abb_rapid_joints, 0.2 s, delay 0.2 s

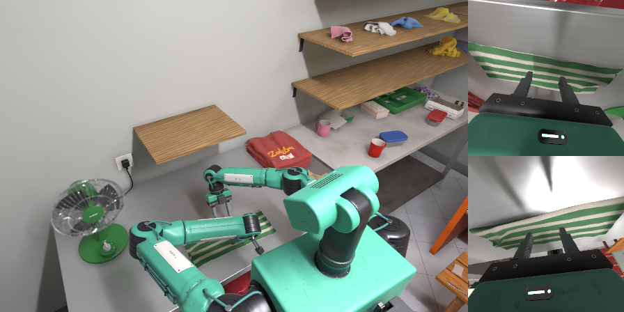R joints 78 2 -94 44 -77 97 -136, 650 -6 918, -45 1 -89, -2 -100 0, 56. L joints 80 18 -106 115 -133 82 104, 502 -8 924, 44 -2 -90, 2 100 -1, 56. Torso joints 713. Base. Camera -175 382 1974, 70 -38 -61, -47 -88 1
T_ROB_R: MoveAbsJ [77.5,1.6,-93.9,43.9,-77.4,97.4,-136.4], vmax, fine, tool0;
T_ROB_R: g_MoveTo 55.9;
T_ROB_L: MoveAbsJ [80.0,17.7,-105.7,114.6,-133.0,82.0,103.8], vmax, fine, tool0;
T_ROB_L: g_MoveTo 56.0;
Set_torso [713.0];
Set_base [0.0,0.0,0.0];

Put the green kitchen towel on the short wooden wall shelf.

T_ROB_R: MoveAbsJ [77.6,1.3,-94.1,43.7,-77.7,97.4,-137.0], vmax, fine, tool0;
T_ROB_R: g_MoveTo 59.9;
T_ROB_L: MoveAbsJ [79.8,17.4,-105.7,114.3,-133.2,82.2,104.1], vmax, fine, tool0;
T_ROB_L: g_MoveTo 59.0;
